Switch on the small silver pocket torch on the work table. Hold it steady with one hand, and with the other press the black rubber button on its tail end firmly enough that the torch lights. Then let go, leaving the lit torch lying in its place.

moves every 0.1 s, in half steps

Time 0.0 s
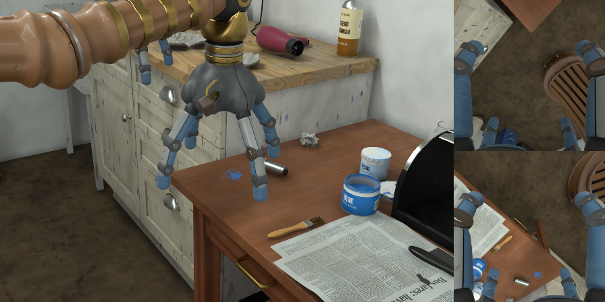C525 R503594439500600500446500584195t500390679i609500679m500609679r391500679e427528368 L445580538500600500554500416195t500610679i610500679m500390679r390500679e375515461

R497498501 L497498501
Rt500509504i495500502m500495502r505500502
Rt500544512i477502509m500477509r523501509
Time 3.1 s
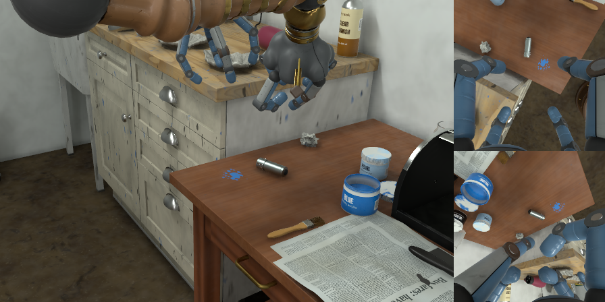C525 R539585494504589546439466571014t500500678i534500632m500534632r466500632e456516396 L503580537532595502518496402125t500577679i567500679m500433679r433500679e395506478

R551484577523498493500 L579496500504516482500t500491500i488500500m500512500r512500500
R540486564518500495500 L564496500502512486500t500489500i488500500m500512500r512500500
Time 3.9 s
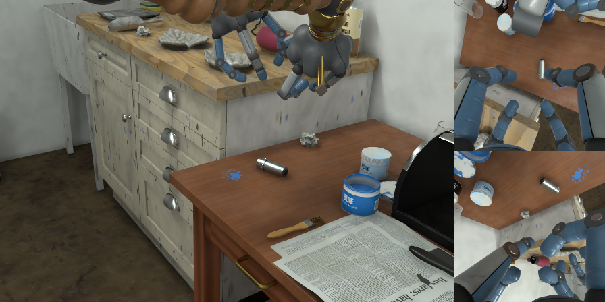C525 R552582513506579561436456563014t500500678i534500632m500534632r466500632e463510410 L523580536544590500504498400071t500547679i544500679m500457679r456500679e401501486

Lt500492496i484500494m500516494r516500494
Lt500497499i497500499m500503499r503500499
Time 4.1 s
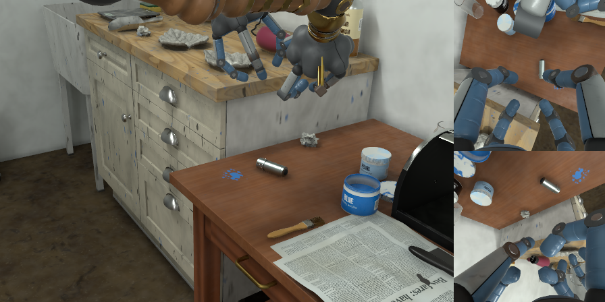C525 R552582513506578562435456562014t500500678i534500632m500534632r466500632e463510410 L523580536544590500504498400063t500545678i538500677m500462677r462500677e401501486

Lt500498501i505500502m500495502r495500502
R496496500 Lt500501502i509500503
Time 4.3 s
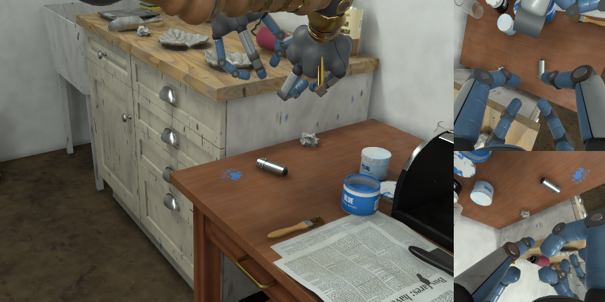C525 R552582513507578562435456562014t500500678i534500632m500534632r466500632e463510410 L523580536544590500504498400059t500542678i537500677m500463677r463500677e401501486

R494494499 L494496499
Lm500498500r498500500
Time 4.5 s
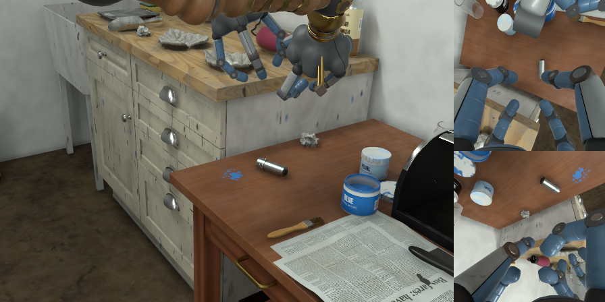C525 R552582513507578562435456562014t500500678i534500632m500534632r466500632e462510409 L523580536544590500504498400065t500543679i542500679m500458679r458500679e401501486

hold
hold
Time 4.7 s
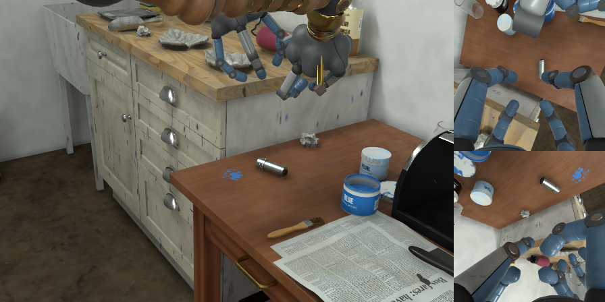C525 R552582513507578562435456562014t500500678i534500632m500534632r466500632e462510409 L523580536544590500504498400065t500543679i542500679m500458679r458500679e401502486

R496498500
R496502500 L496502500
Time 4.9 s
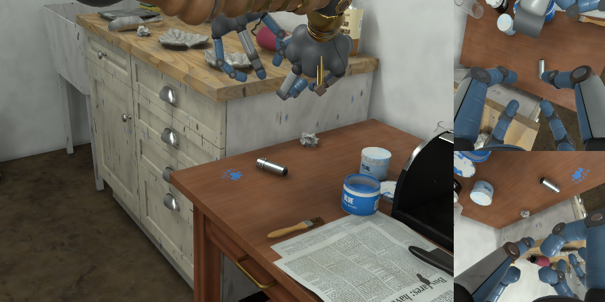C525 R552582513507578562435456562014t500500678i534500632m500534632r466500632e462510409 L523580536544590500504498400065t500543679i542500679m500458679r458500679e401502486

R496512500e508506506 L496514500e508506506
R496524500e509520504 L496526500e508520506
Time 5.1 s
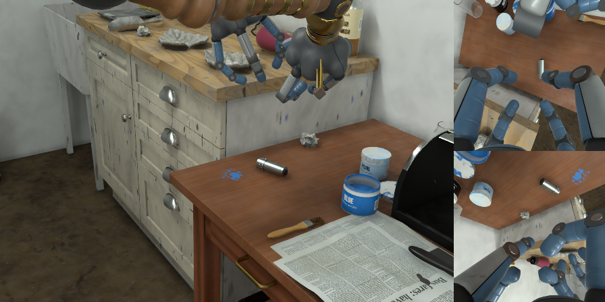C525 R551584513507579562435456563014t500500678i534500632m500534632r466500632e463511409 L523582536544590500504498400065t500543679i542500679m500458679r458500679e401502486

R498536499e508532508 L497536501e507532510
R498542499e506536511 L497542501e506538511
